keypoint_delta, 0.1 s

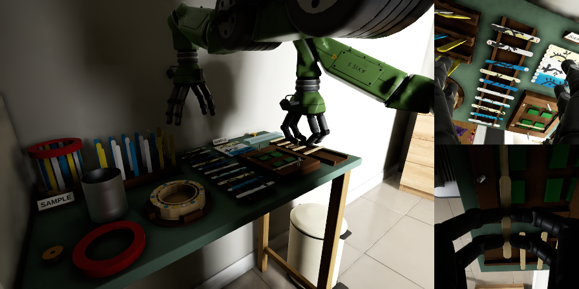R 233 214 593, 1 100 1, -53 0 85, 5, tips 18 -11 130, 18 11 131, -18 11 131, -18 -11 131. L -81 133 666, 0 100 0, 63 0 78, 126, tips 18 74 147, 18 -74 147, -18 -74 147, -18 74 147. Base. Camera 280, -1 33 95, 100 4 0

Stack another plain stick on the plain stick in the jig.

R467503479496499502501499493t500503498i500495498m500495497r500505497 L500500500501500500501500500 B500500500
